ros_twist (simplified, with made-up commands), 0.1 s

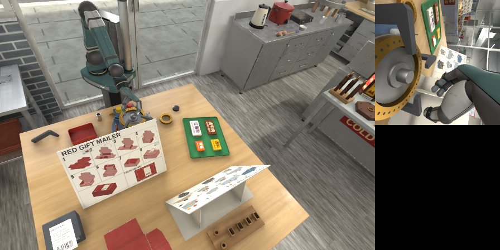R 382 493 168, 74 20 -64, -25 97 1, 34, tips 15 22 125, 23 71 126, 6 72 125. Base. Camera 980 984 1007, -63 -17 -76, -41 90 13

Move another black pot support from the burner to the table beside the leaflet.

twist: {linear: {x: 0.000, y: 0.000, z: 0.000}, angular: {x: 0.00, y: 0.00, z: 0.00}}
gripper: {position: 0.035}
thumb: {thumb_x: 0.000, thumb_y: 0.000, thumb_z: 0.000}
index: {index_x: 0.000, index_y: 0.000, index_z: 0.000}
middle: {middle_x: 0.000, middle_y: 0.000, middle_z: 0.000}
cmd_vel: {linear: {x: 0.000, y: 0.000}, angular: {z: 0.00}}
